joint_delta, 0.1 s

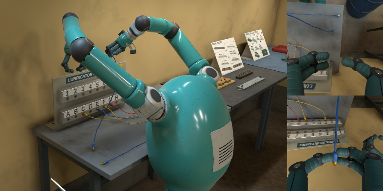R joints 135 38 -61 102 87 -94 3, 400 85 447, 65 21 -73, -14 98 16, 5, tips 0 -12 130, 12 10 130, -12 10 131. L joints 144 69 -112 80 132 -106 -56, 440 268 385, -13 1 -99, 1 100 1, 24, tips 0 22 129, 12 -20 130, -12 -20 130. Torso joints 471. Base. Camera -756 1201 861, 60 -72 -36, -75 -65 5

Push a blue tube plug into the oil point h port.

R458557496549526502488495t500515489i500488493m500485491 L501499500498500499500499t500500500i500500500m500501500 B500500500
